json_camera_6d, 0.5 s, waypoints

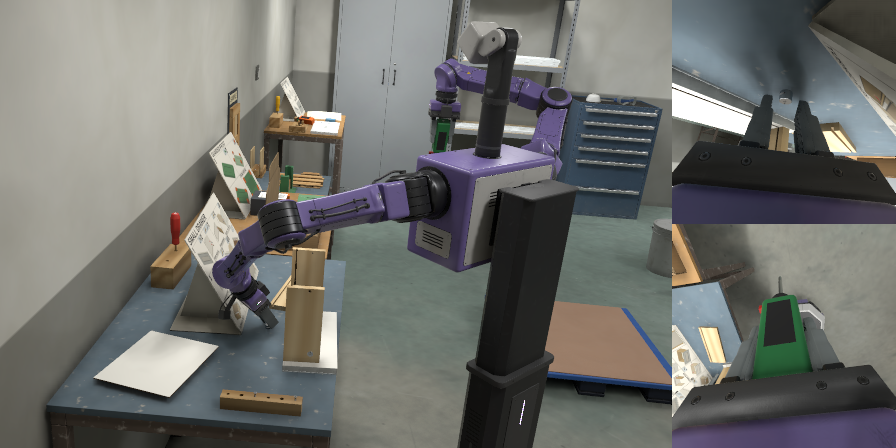R 341 -276 2113, -7 94 33, 100 7 2, 46. L -184 263 1787, 41 69 60, -59 -31 75, 28. Base. Camera 878, 7 -94 -33
{"right": {"position": [0.341, -0.276, 2.113], "rotation": [0.000, -0.334, 0.943, 0.998, 0.066, 0.024], "gripper": 0.046}, "left": {"position": [-0.184, 0.263, 1.787], "rotation": [-0.701, 0.657, -0.278, -0.586, -0.309, 0.749], "gripper": 0.028}, "base": [0.000, 0.000, 0.000]}

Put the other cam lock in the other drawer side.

{"right": {"position": [0.342, -0.277, 2.112], "rotation": [0.000, -0.335, 0.942, 0.997, 0.067, 0.024], "gripper": 0.036}, "left": {"position": [-0.185, 0.265, 1.787], "rotation": [-0.702, 0.656, -0.278, -0.586, -0.310, 0.748], "gripper": 0.000}, "base": [0.000, 0.000, 0.000]}
